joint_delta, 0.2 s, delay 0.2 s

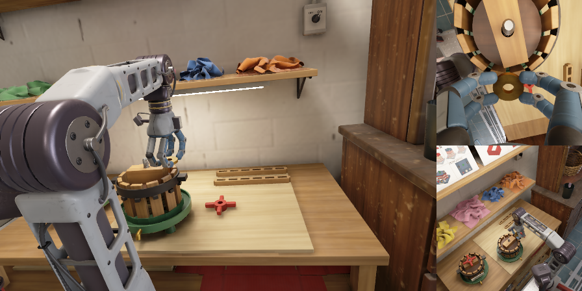R joints 2 -15 100 2 92 12, 593 -1 206, 5 3 -100, 97 -23 4, 30, tips 19 -24 130, 18 22 130, -18 22 130, -18 -25 130. Torso joints 14. Base. Camera -54 -240 458, 94 14 -31, 11 -99 -11

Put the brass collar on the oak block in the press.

R362555422486546511485t500507497i500488495m500488495r500513495
